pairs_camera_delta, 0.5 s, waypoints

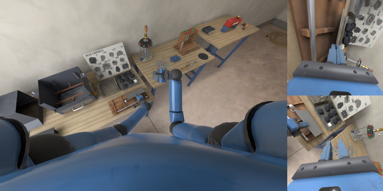R 87 -157 764, -45 -17 88, -2 -98 -20, 23. L -69 -1 972, -42 -42 80, -24 -80 -55, 4. Base. Camera 905, 0 -48 -88

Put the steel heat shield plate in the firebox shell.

R: position x=+0 y=+0 z=+0 rotation rx=-0.7 ry=-0.3 rz=-0.3 | L: position x=-19 y=-55 z=-74 rotation rx=-0.2 ry=+0.0 rz=-0.3 grip=-4 | base forward=+0 left=+0 turn_left=+0.0
